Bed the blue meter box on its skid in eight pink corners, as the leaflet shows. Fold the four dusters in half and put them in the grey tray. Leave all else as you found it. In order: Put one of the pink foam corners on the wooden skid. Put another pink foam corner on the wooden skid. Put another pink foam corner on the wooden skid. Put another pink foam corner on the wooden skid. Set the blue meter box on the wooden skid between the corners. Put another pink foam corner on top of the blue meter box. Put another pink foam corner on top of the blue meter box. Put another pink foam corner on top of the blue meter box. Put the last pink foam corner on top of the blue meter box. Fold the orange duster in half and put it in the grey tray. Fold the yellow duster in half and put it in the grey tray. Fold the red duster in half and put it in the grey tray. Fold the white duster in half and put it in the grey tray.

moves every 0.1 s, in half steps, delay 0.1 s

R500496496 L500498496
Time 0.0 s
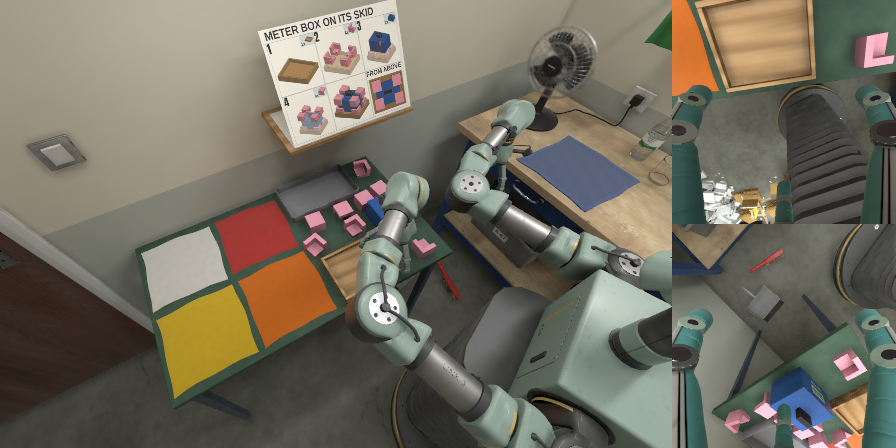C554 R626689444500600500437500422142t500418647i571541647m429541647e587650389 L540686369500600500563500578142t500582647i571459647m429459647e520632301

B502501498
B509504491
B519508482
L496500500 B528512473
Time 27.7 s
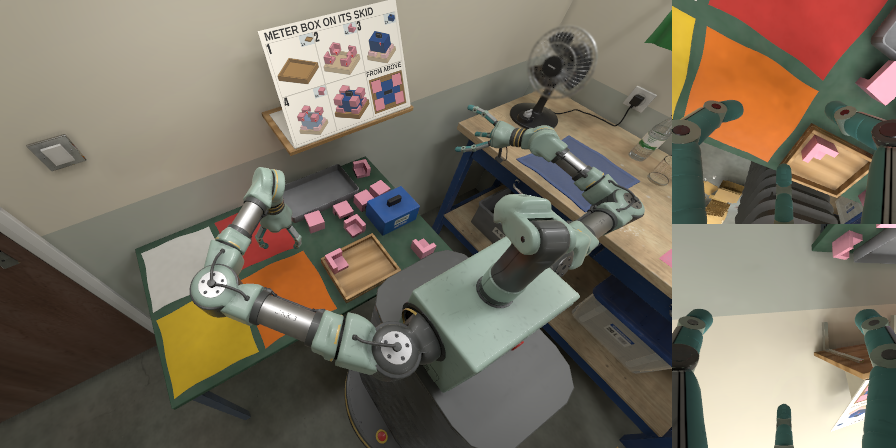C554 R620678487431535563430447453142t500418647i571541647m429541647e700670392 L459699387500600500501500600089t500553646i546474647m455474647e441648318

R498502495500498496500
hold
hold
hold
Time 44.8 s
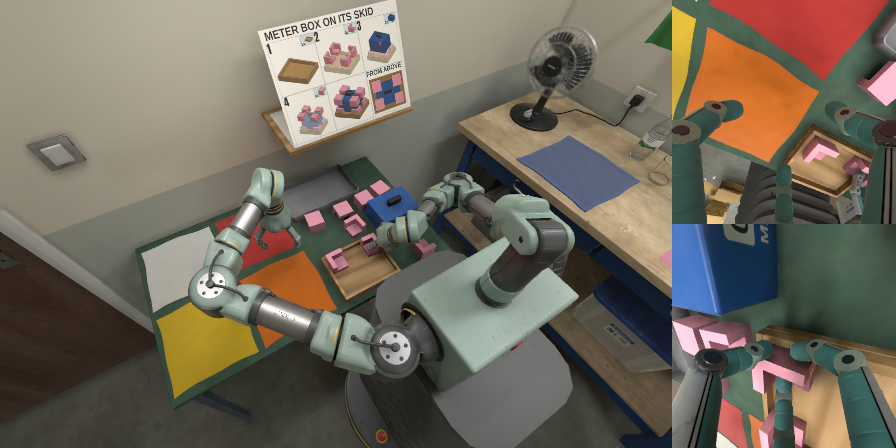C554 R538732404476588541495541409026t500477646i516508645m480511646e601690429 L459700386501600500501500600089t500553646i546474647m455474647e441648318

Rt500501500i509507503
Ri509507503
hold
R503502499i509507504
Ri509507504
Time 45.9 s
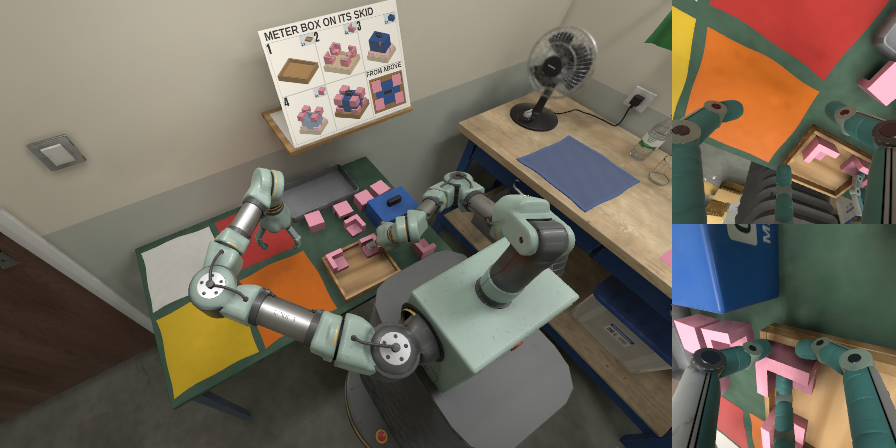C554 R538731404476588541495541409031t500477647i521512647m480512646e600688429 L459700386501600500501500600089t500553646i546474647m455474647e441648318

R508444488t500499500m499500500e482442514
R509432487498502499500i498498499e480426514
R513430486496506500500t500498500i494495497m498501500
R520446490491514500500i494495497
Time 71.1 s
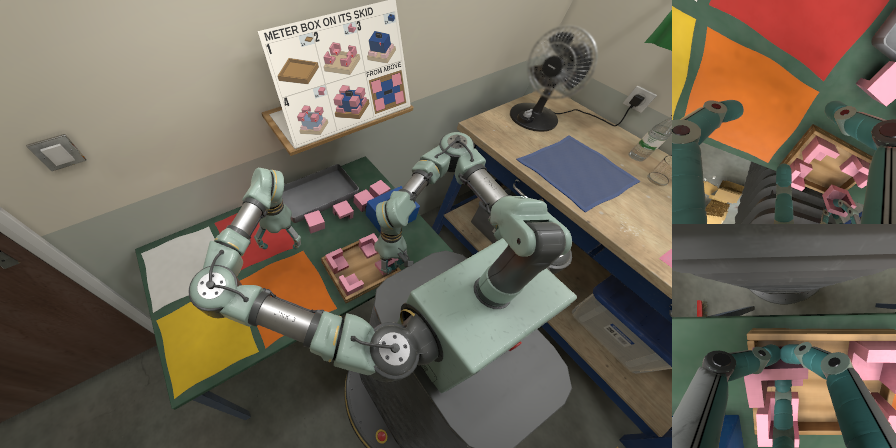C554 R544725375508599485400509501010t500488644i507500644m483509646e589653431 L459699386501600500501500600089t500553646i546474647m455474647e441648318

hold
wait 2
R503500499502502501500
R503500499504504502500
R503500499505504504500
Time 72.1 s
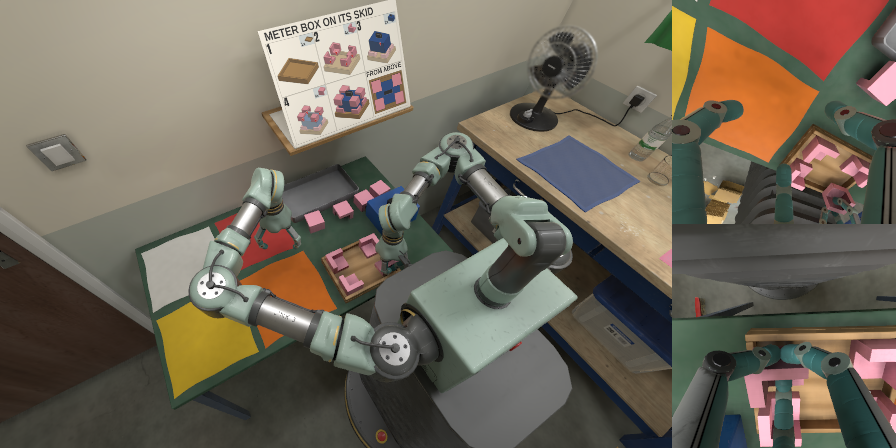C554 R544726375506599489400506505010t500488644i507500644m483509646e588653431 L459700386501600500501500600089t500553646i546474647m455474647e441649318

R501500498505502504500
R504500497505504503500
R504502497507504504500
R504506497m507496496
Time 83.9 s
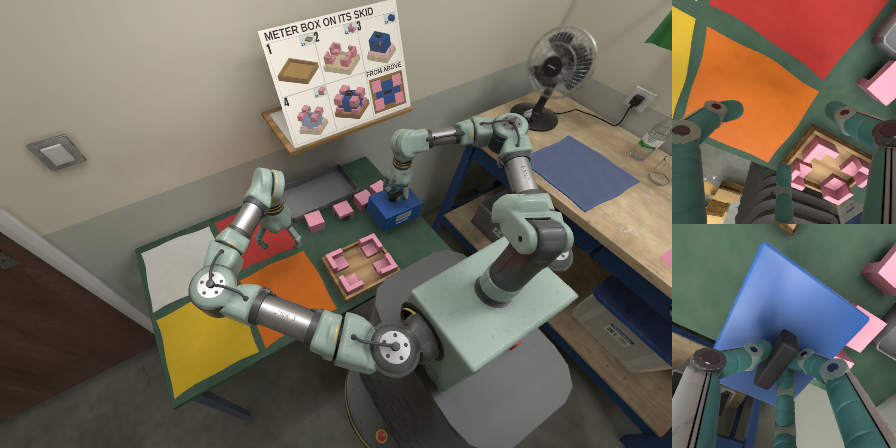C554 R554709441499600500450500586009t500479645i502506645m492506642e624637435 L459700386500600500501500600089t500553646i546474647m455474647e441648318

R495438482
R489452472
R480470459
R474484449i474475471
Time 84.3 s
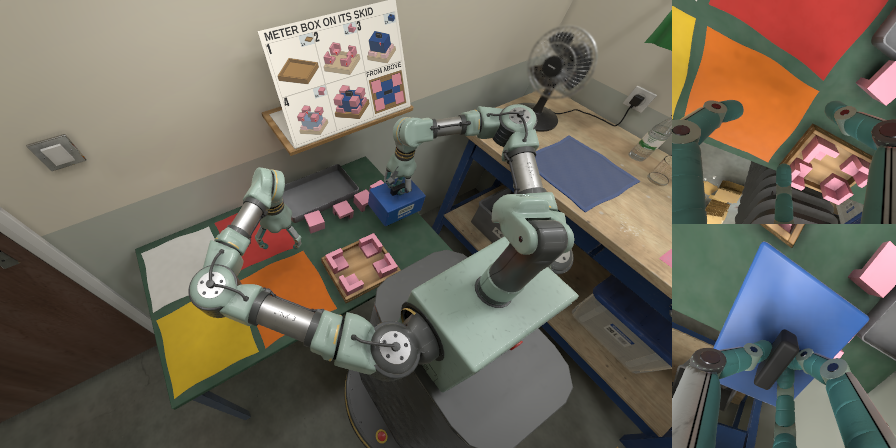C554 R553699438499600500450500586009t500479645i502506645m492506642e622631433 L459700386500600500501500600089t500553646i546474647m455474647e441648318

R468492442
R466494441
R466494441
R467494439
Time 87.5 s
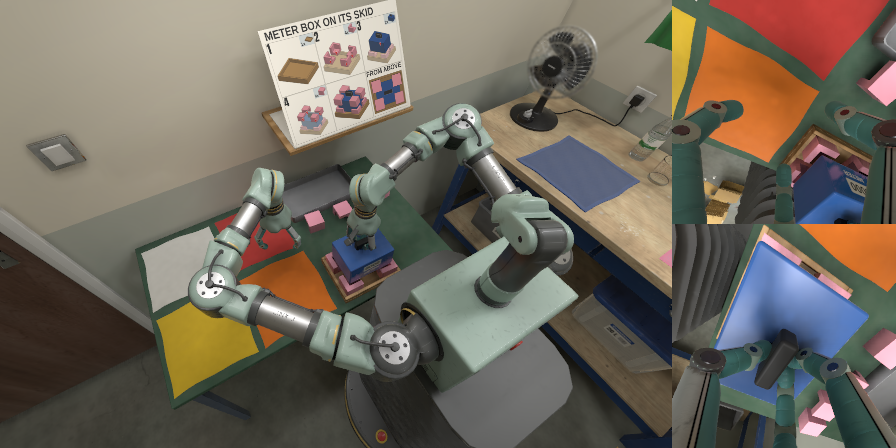C554 R521703386500600500450500587009t500478645i503506645m493506642e579622419 L459700386501600500501500600089t500553646i546474647m455474647e441648318

hold
hold
R503496499
R503498499500502500500
R503500499497504501500
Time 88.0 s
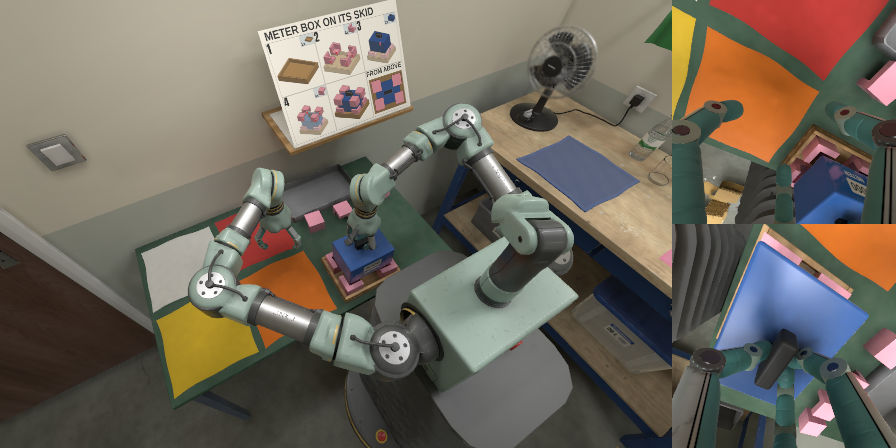C554 R521703386500600500451500587009t500478645i503506645m493506642e579622419 L459700386501600500501500600089t500553646i546474647m455474647e441648318

R504502500t499531480i477473474
R504502500
R504502500
R503504499
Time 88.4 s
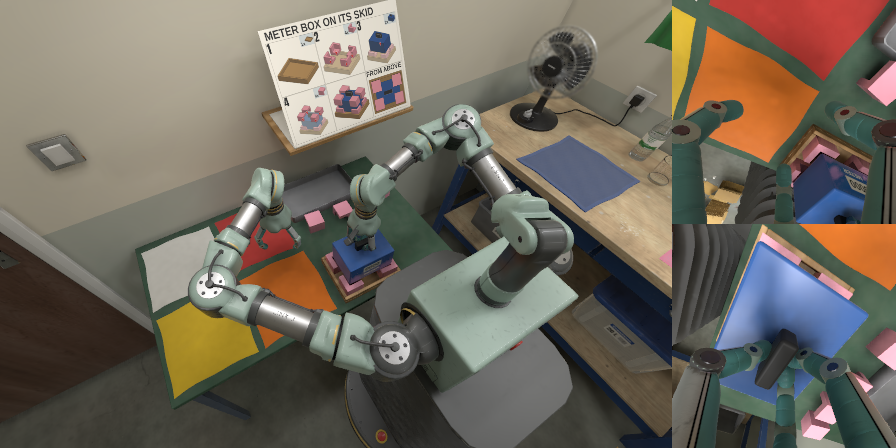C554 R521704386499600499452501588009t500478645i503506645m493506642e580623419 L459700386501600500501500600089t500553646i546474647m455474647e441648318

R503504499
R503504499
R503504499
R503504499t499531480i478473474
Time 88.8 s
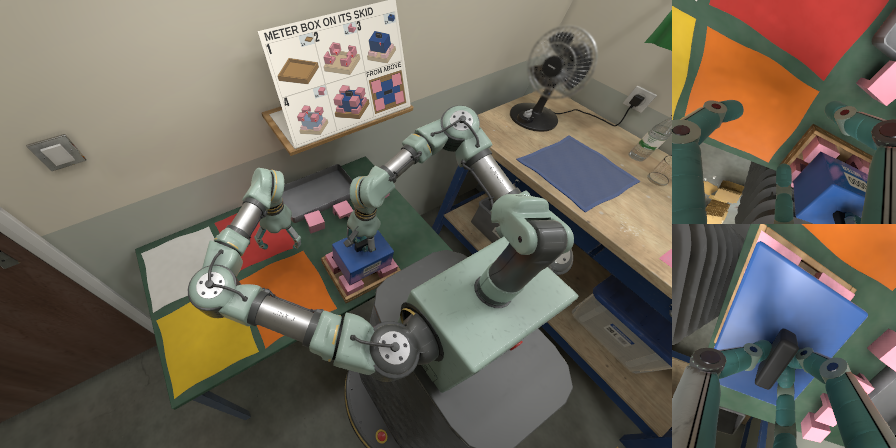C554 R521706386499600499452500588009t500478645i503506645m493506642e579624420 L459700386501600500501500600089t500553646i546474647m455474647e441648318

R503504499
R503504499
R504504497
R504504497e497518505
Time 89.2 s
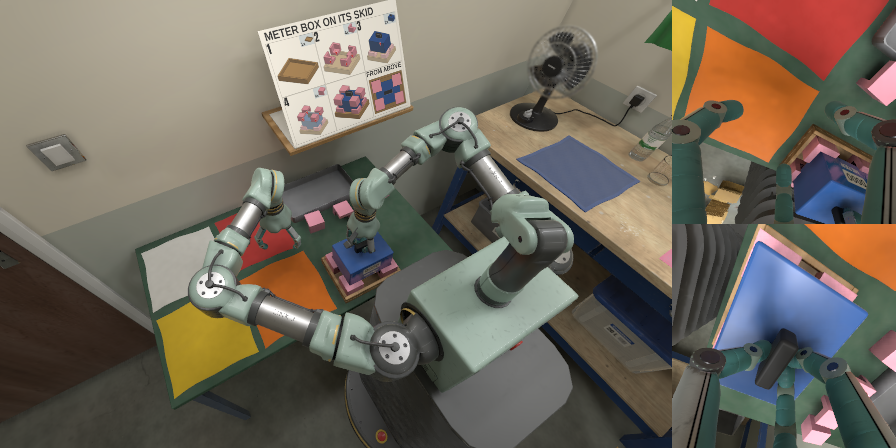C554 R521708386499600499452500588009t500478645i503506645m494506642e579626420 L459700386501600500501500600089t500553646i546474647m455474647e441648318

R504504497
R503504499t499532480i478473475
R504502502
R504504500
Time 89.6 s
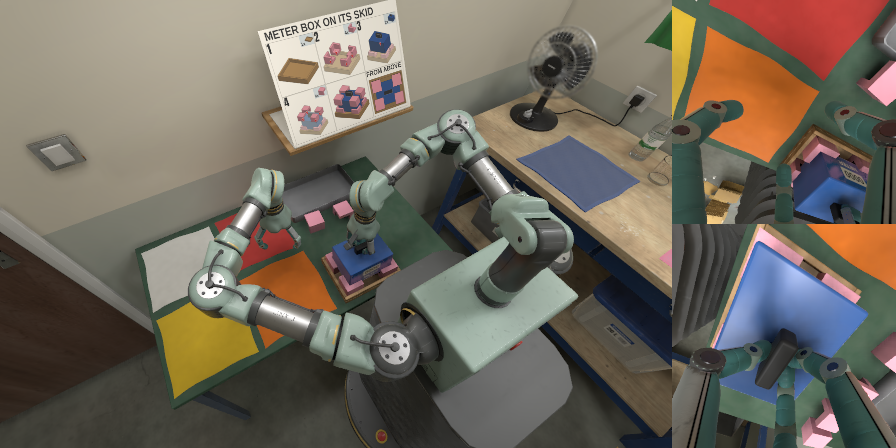C554 R521710386499600499452500588009t500478645i503506646m494506642e578628421 L459700386501600500501500600089t500553646i546474647m455474647e441648318

R503504499
R504504497
R503502499
R503502499
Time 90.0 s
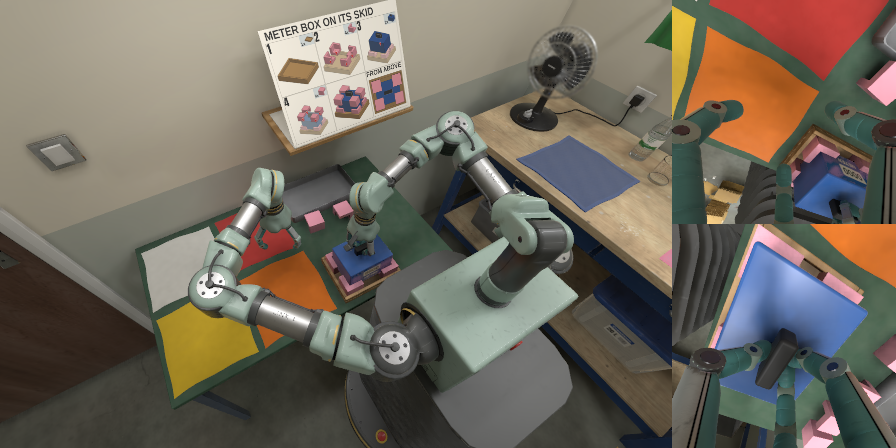C554 R521711386499600499452501588008t500478645i503505646m494506642e578629421 L459700386501600500501500600089t500553646i546474647m455474647e441648318

Rt499532479i478473475
R503494499
hold
hold
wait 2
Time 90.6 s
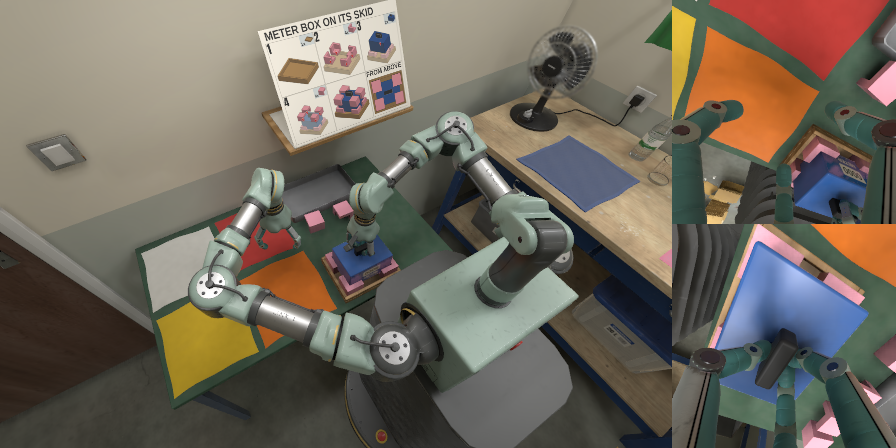C554 R521712386499600499452500588008t500478645i504505646m494506642e578629421 L459700386500600500501500600089t500553646i546474647m455474647e441648318

hold
R503496499t499532479i479472476
hold
R503498499
hold
hold
R503494499
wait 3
Rt499532479
Rt499532479
Ri480472476m524483477
hold
R503498499t500524487i483482484m517487485
Rt500507497i497493497m504496496
Rt500499500i503500500m497501500
Rt500498500i505501500m496501500
Rt500498500i506501500m495502500
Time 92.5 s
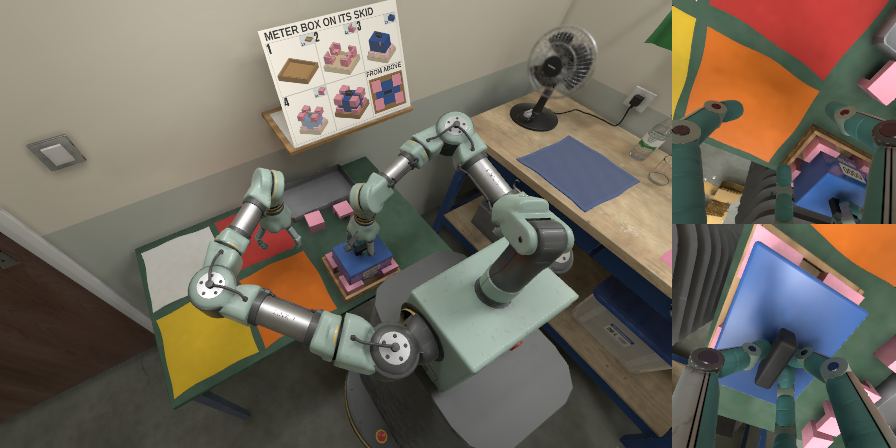C554 R521712386499600499452500588013t500476646i505507646m492507642e578629421 L459700386500600500501500600089t500553646i546474647m455474647e441648318

Rt500497499i506502500m494502500
Rt500486500i522510500m483508503
Rt500484501i526512500m481509504
Rt500490501i519509500
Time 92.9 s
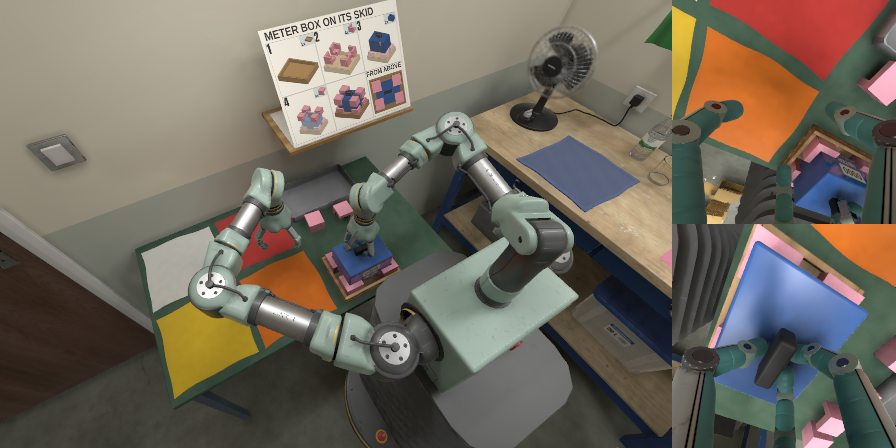C554 R521712386499600499452501588035t500467646i518512646m481512644e578629421 L459700386501600500501500600089t500553646i546474647m455474647e441648318

Rt500499501m491504502
Rt500504500i501501500
hold
hold
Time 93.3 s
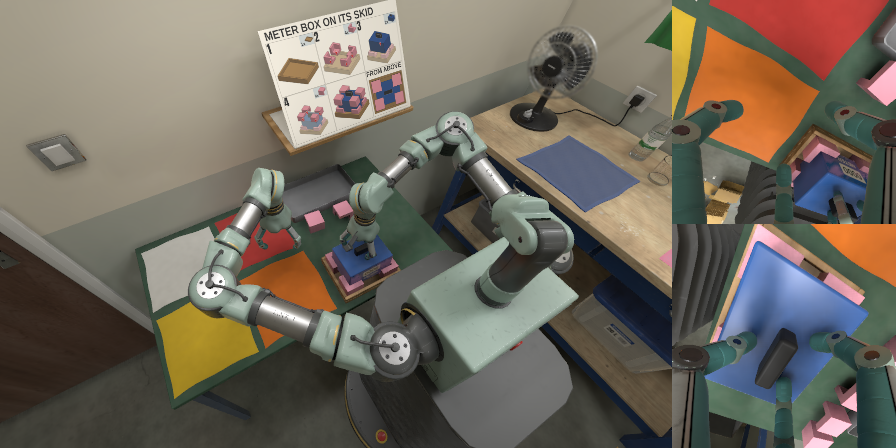C554 R521712386499600499452501588057t500463647i532518646m469517646e578629421 L459700386501600500501500600089t500553646i546474647m455474647e441648318

Rm500501500
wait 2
R503488499
R503476499
R504460500500502500500
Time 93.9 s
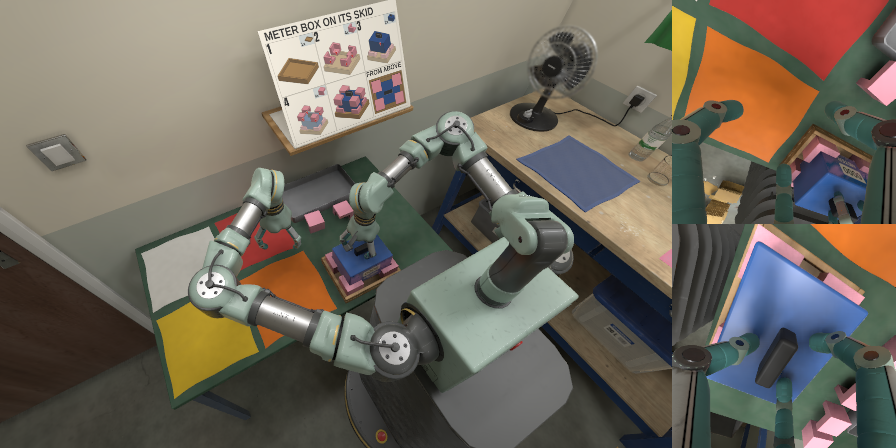C554 R521710386499600499452501588056t500464646i531518646m469518646e578628421 L459700386501600500501500600089t500553646i546474647m455474647e441648318

R508452506502502501500t500499500i501500500m499500500
R514452520504504502500
R524462538504508502500t500497500i503501500m497501500
R535478561505512504500
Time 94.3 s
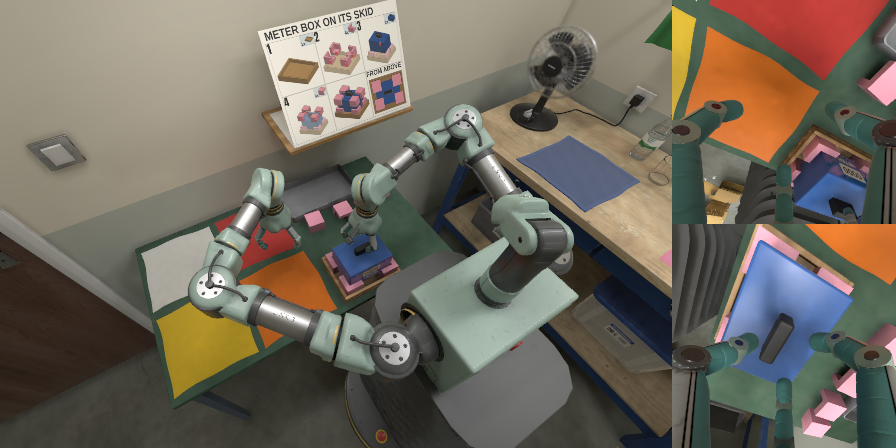C554 R523702389499600501454499589058t500463646i532518646m468518646e583622421 L459700386501600500501500600089t500553646i546474647m455474647e441648318

R544492579506516505500t500496500i503502500m496502500
R549500591508516506500t500497500m497502500
R551502592508518506500t500496500i503502500m496502500
R551504592508518506500t500497500i503502500m497502500e575522532
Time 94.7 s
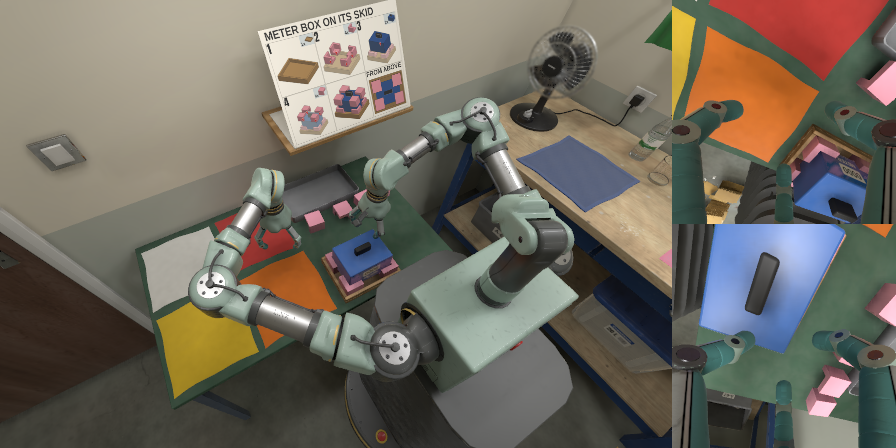C554 R530702405495600505463494593066t500459646i535520646m464520646e596622426 L459700386501600500501500600089t500553646i546474647m455474647e441648318

R549504591508518506500t500496500i504502500m497502500
R549506591508518506500t500496500i504502500m497502500
R551504592508518506500t500496500i504502500m497502500
R551504592508518506500t500496500i503502500m496502500
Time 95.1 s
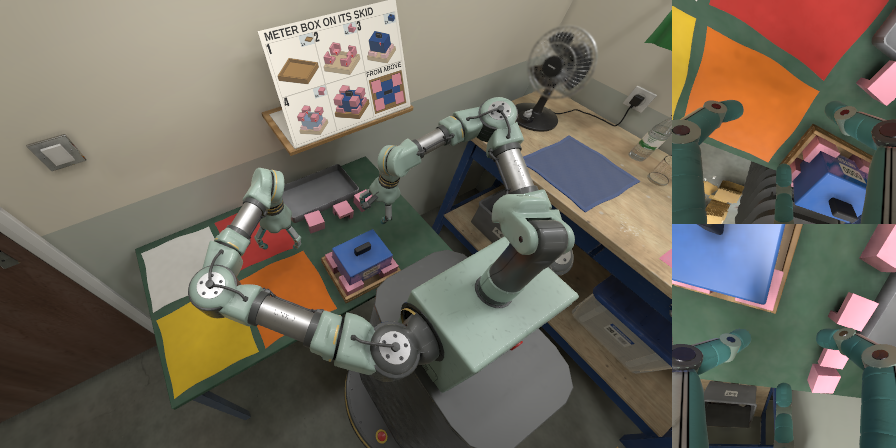C554 R539703422492599510475488596075t500454646i539522646m461522646e610625431 L459700386501600500501500600089t500553646i546474647m455474647e441648318

R549504591508516506500t500496500i503502500m496502500
R547508590509516504500i503502500
R545510591509516504500t500497500i503502500m497502500
R535522588507514504500
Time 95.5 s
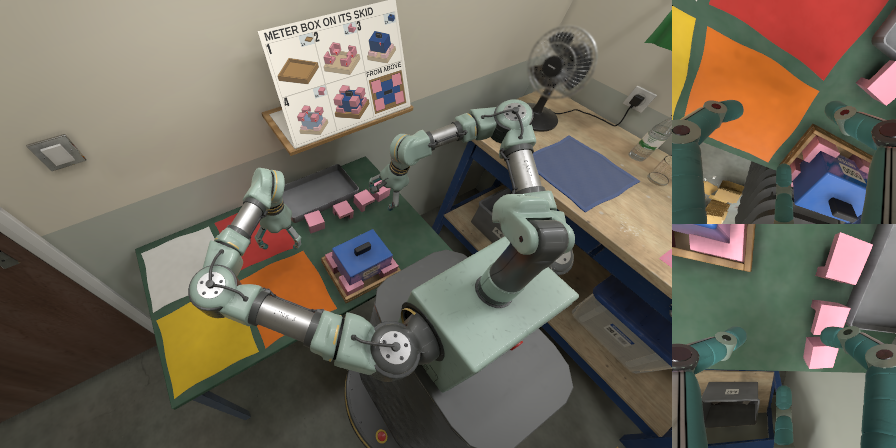C554 R547705439490598516485483597083t500450646i543524646m457524646e621629433 L459700386500600500501500600089t500553646i546474647m455474647e441648318

R523534585505510504500
R511550579
R502554574504502502500
R500554564
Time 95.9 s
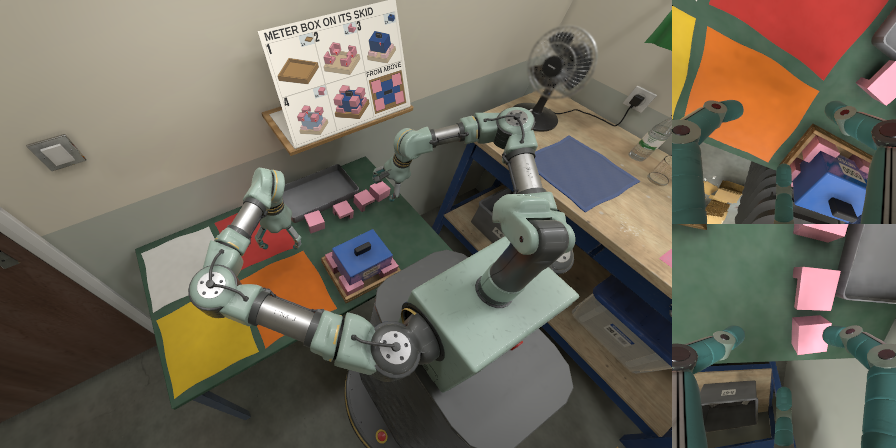C554 R549713454489598518490481598085t500449646i544525646m456525646e624637435 L459700386500600500501500600089t500553646i546474647m455474647e441648318

R497548556
R498540546
R499532538
R500522527
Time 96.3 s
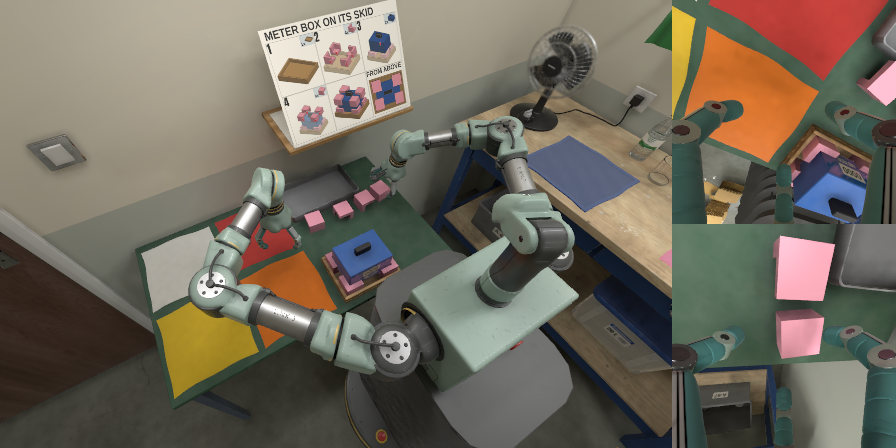C554 R549721463489598519490480598085t500449646i544525646m456525646e622645436 L459700386500600500501500600089t500553646i546474647m455474647e441648318

R499516520502500501500
hold
R501502503
hold
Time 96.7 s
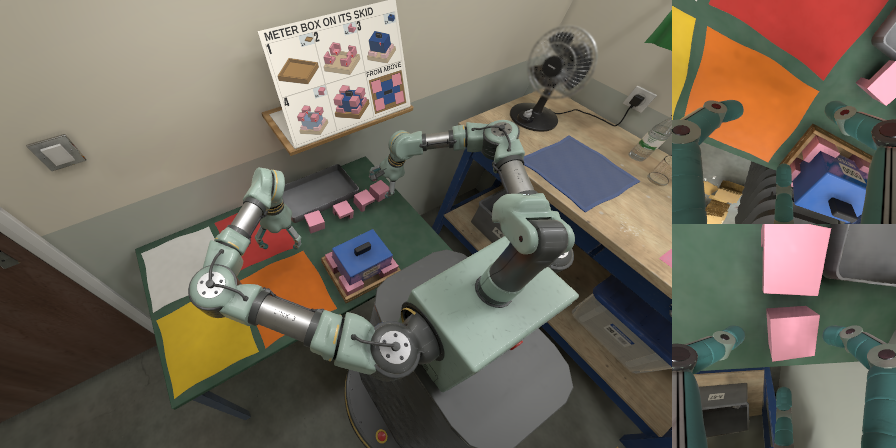C554 R549724466489598519490480597085t500449646i544525646m456525646e621647437 L459700386500600500501500600089t500553646i546474647m455474647e441648318

hold
R499500502498500499500
R497504505496498498500
R493510510493498496500
R492512512491500496500
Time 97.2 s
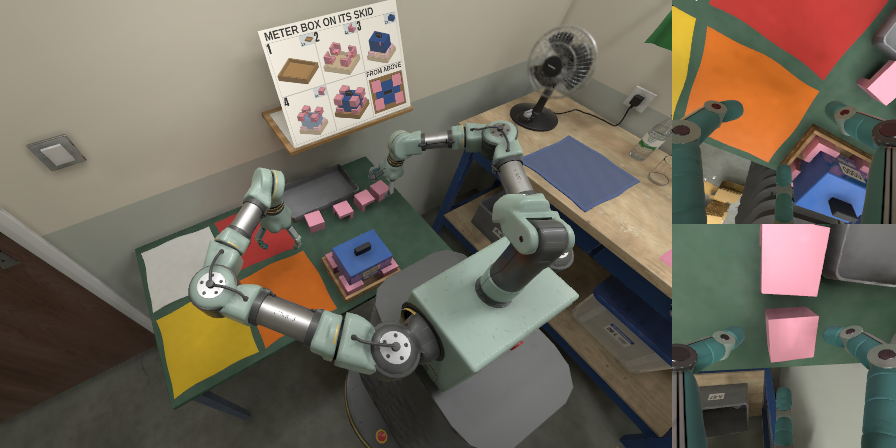C554 R548725467490598517489482598085t500449646i544525646m456525646e619648437 L459700386500600500501500600089t500553646i546474647m455474647e441648318

R491514513489500495500
R491514513487500494500
R492516512488498492500
R493518510490500493500
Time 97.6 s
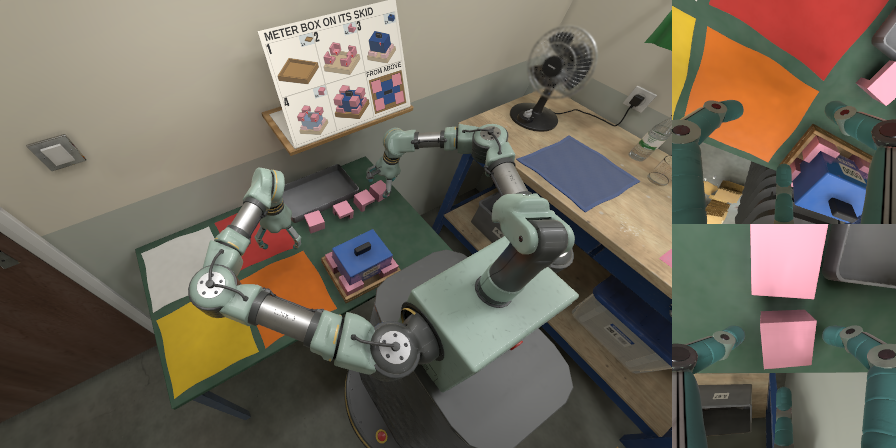C554 R546728470494599510488490599085t500449646i544525646m456525646e613651437 L459700386500600500501500600089t500553646i546474647m455474647e441648318

R496522507490500493500
R498526504489500495500
R499522502491500496500
R500516500495500497500
